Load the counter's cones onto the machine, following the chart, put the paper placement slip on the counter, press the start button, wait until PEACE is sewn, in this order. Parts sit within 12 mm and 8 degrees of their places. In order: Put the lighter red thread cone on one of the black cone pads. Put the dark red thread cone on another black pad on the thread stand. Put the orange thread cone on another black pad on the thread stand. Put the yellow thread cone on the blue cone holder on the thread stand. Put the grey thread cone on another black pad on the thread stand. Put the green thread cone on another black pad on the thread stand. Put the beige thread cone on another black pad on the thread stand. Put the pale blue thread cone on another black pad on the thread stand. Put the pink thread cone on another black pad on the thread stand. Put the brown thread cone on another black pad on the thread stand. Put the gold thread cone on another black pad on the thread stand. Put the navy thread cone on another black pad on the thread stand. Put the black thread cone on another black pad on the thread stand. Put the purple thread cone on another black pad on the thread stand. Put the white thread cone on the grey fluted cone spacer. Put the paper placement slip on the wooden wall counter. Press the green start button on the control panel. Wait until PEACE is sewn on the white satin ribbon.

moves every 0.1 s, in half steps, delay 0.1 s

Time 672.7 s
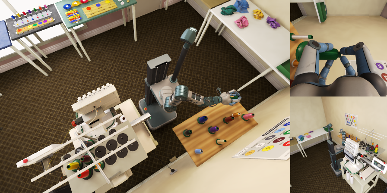C568 R694770357598503518515430431036t500465657i519500651m500520652r463500658e567737350

Rm499498499
Rt500511497m499498499
R494498494500502500500i499499499m499498499
R485492484499504503500i499499499m498498499
R469482470499508503500i499499499m498498499
R452472455500512504500t500511496i499499499m498498499
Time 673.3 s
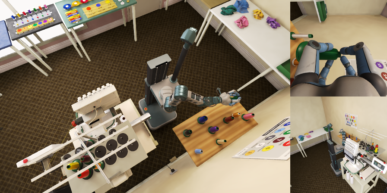C568 R693770356599504517515430430036t500465657i519500651m500520652r463500658e565737350

R434464438499516506500i499499500m498498499
R419458423499520506500i499499500m498499499
R412454416499524506500i499499500m498498500r520499493
R409454414500526507500i499499499m498498499
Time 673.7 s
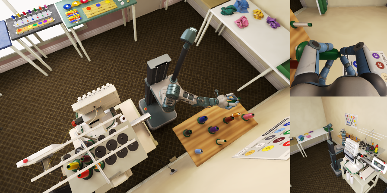C568 R680763343600507505509430429036t500465657i519500651m500520652r463500658e549737353

R408454414500528507500i499499499m498498499
R407454415500530504500i499499500m498498499r520499493
R406454418499530503500i499499500m498498499r520499493
R403456420499530503500i499499500m498498499r520499493
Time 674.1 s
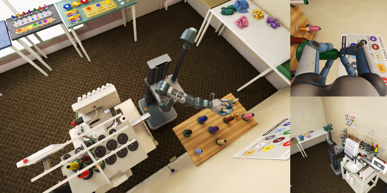C568 R660753324598512485498430429036t500465657i518500651m500520652r463500658e531739361

R401456421499532503500i499499499m498498499e452512543
R400458422501532502500i499499499m498498499r520499493e458508542
R397458426501534502500i499499499m497498499r520499492e466512543
R395460430499536503500i499499500m497498500r520499493e474516545
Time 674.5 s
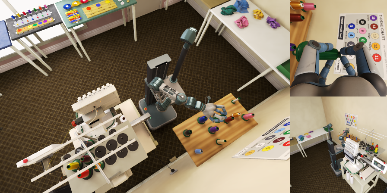C568 R642745309593513466485430431036t500465657i518500651m500520652r463500658e521742371

R396460431499536503500i499499500m497498499r520499493e482512542
R392460432499536503500i499499500m497498499r520499493e487506539
R389460436500538500500i499499500m497498499r520499493
R387462440500540500500i499499499m497498499r520499493
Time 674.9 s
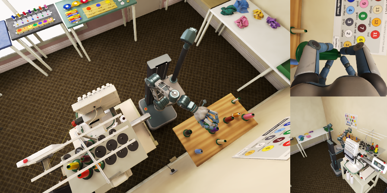C568 R617736292580515442468429437036t500465657i519500651m500520652r463500657e516744380

R388464441501540502500i499499499m497498499r520499493
R385464444501540502500i499499499m497498499r520499493
R384466446501540502500i499499500m497498499r520499493
R384466449501540502500i499499500m497498499r520499493
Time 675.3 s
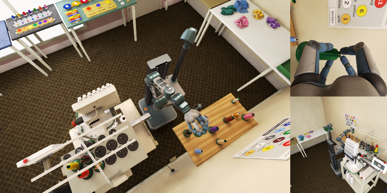C568 R592728279560516422452429449036t500465657i519500651m500520652r463500657e517745386

R381466453500540500500i499498500m497498499r520499493
R380468454498540501500i499498499m497499499r520499493
R377470458499540503500i499498499m497499499r520499493
R378470460501542502500i499498499m497498499r520499493
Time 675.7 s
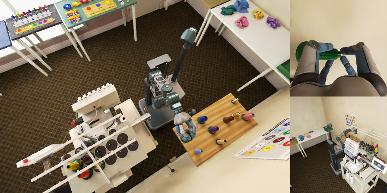C568 R566721269535516408440429464036t500465657i519500651m500520652r463500657e521744389

R377470461500542500500i499498500m497498499r520499493e521488481
R376474463500540500500t500510497i499498500m497498500r520499493
R373476466500540500500i499498500m497498500r520499493
R373476470500540500500i499498500m497498500r520499493
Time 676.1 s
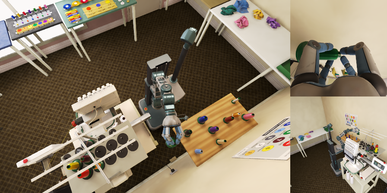C568 R539715260507517402432429482036t500465657i519500651m500520652r463500657e526741385

R374478472498540501500i499498500m497498499r520499493
R373480473498542501500i499498500m497498499r520498493
R371482474498540501500i499498499m497498499r520498493
R372486476499540503500i499498499m497499499r520498493
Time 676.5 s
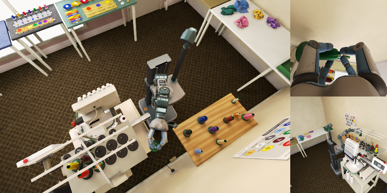C568 R511711255479517404430429502036t500465657i519500652m500520652r463500657e530738377

R371488481498540504500i499498499m497499499r520498493
R378490484497538502500i499498500m497499499r520498493
R383494485497536502500i499498500m497498499r520498493
R383496488497534502500i499498500m497498499r520498493
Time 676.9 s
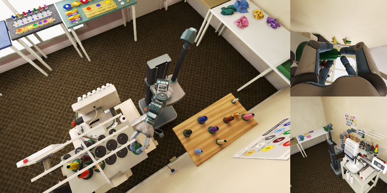C568 R484708251453517413434428522037t500465657i519500651m500520652r463500657e532737364

R384500490496532505500i499498499m497498499r520498493
R385502491494532506500i499498499m497499499r520498493
R386506493494532506500i499498499m496499499r520498493
R387510495494532506500i499498500m496499500r520498493
